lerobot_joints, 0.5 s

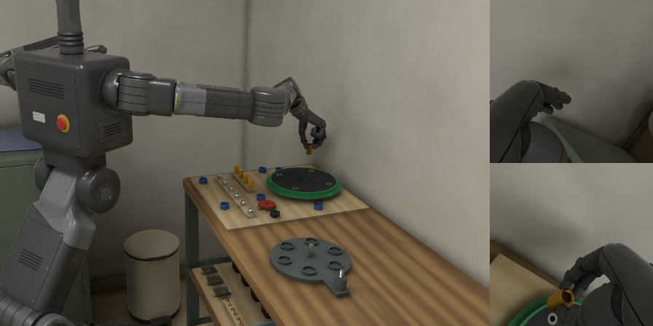R joints 81 54 -85 77 -129 69 -112, 599 -429 126, 1 -1 -100, 80 -61 1, 13, tips 14 32 124, 24 62 126, 6 58 124, -10 42 56, -22 41 51. L joints 34 81 -20 123 57 -91 64, 400 428 224, 0 0 -100, -85 -53 0, 96, tips 15 12 123, 21 -106 124, 4 -106 125, -13 -107 122, -28 -104 102. Torso joints 353. Base. Camera -909 -1147 668, 79 51 -35, 55 -83 3
{"right_j1.pos": 81.1, "right_j2.pos": 53.8, "right_j3.pos": -84.8, "right_j4.pos": 76.7, "right_j5.pos": -129.2, "right_j6.pos": 69.4, "right_j7.pos": -112.3, "right_grip.pos": 14, "right_thumb_x.pos": 14.5, "right_thumb_y.pos": 31.8, "right_thumb_z.pos": 123.7, "right_index_x.pos": 24.5, "right_index_y.pos": 61.6, "right_index_z.pos": 125.6, "right_middle_x.pos": 5.6, "right_middle_y.pos": 58.3, "right_middle_z.pos": 124.0, "right_ring_x.pos": -10.0, "right_ring_y.pos": 41.8, "right_ring_z.pos": 56.5, "right_little_x.pos": -21.7, "right_little_y.pos": 41.4, "right_little_z.pos": 51.0, "left_j1.pos": 34.0, "left_j2.pos": 81.1, "left_j3.pos": -19.5, "left_j4.pos": 123.1, "left_j5.pos": 57.3, "left_j6.pos": -91.0, "left_j7.pos": 64.1, "left_grip.pos": 100, "left_thumb_x.pos": 15.0, "left_thumb_y.pos": 12.0, "left_thumb_z.pos": 123.1, "left_index_x.pos": 21.1, "left_index_y.pos": -105.7, "left_index_z.pos": 124.2, "left_middle_x.pos": 4.0, "left_middle_y.pos": -106.2, "left_middle_z.pos": 125.3, "left_ring_x.pos": -12.6, "left_ring_y.pos": -106.9, "left_ring_z.pos": 121.5, "left_little_x.pos": -28.2, "left_little_y.pos": -104.4, "left_little_z.pos": 102.2, "t1.pos": 352.5, "forward.pos": 0.0, "left.pos": 0.0, "turn_left.pos": 0.0}

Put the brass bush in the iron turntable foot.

{"right_j1.pos": 78.5, "right_j2.pos": 72.2, "right_j3.pos": -84.2, "right_j4.pos": 97.6, "right_j5.pos": -130.8, "right_j6.pos": 77.2, "right_j7.pos": -98.8, "right_grip.pos": 0, "right_thumb_x.pos": 17.3, "right_thumb_y.pos": 44.4, "right_thumb_z.pos": 119.7, "right_index_x.pos": 22.3, "right_index_y.pos": 51.5, "right_index_z.pos": 122.6, "right_middle_x.pos": 5.6, "right_middle_y.pos": 56.8, "right_middle_z.pos": 123.3, "right_ring_x.pos": -10.2, "right_ring_y.pos": 42.2, "right_ring_z.pos": 55.9, "right_little_x.pos": -21.5, "right_little_y.pos": 41.8, "right_little_z.pos": 50.6, "left_j1.pos": 34.0, "left_j2.pos": 81.0, "left_j3.pos": -19.5, "left_j4.pos": 123.1, "left_j5.pos": 57.3, "left_j6.pos": -91.0, "left_j7.pos": 64.1, "left_grip.pos": 100, "left_thumb_x.pos": 15.0, "left_thumb_y.pos": 12.0, "left_thumb_z.pos": 123.1, "left_index_x.pos": 21.1, "left_index_y.pos": -105.6, "left_index_z.pos": 124.2, "left_middle_x.pos": 4.0, "left_middle_y.pos": -106.2, "left_middle_z.pos": 125.3, "left_ring_x.pos": -12.6, "left_ring_y.pos": -106.9, "left_ring_z.pos": 121.5, "left_little_x.pos": -28.2, "left_little_y.pos": -104.3, "left_little_z.pos": 102.2, "t1.pos": 352.5, "forward.pos": 0.1, "left.pos": 0.0, "turn_left.pos": 0.0}
